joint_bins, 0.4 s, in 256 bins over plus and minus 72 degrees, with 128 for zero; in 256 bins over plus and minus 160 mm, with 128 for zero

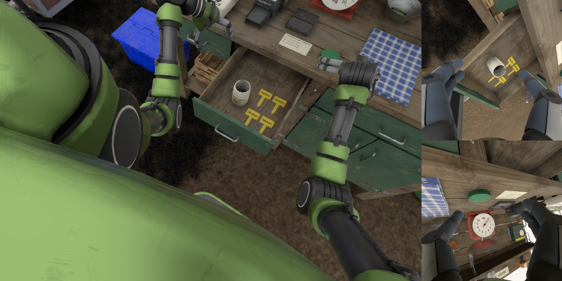R joints -13 28 84 -27 -61 -83, 785 -57 263, 64 45 -62, -50 86 11, 104, tips 0 -61 146, 12 60 146, -12 60 146. L joints 28 27 96 54 -95 126, 629 365 275, 21 -21 -95, 67 -68 30, 98, tips 0 58 145, 12 -57 147, -12 -57 147. Torso joints 602. Camera 82 32 873, 31 20 -93, 54 -84 0

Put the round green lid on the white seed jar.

129 147 88 121 148 139 210 128 128 128 128 128 128 128 128 128 128 128 128 128 128 128 198 128 128 128 128 128 128 128 128 128 128
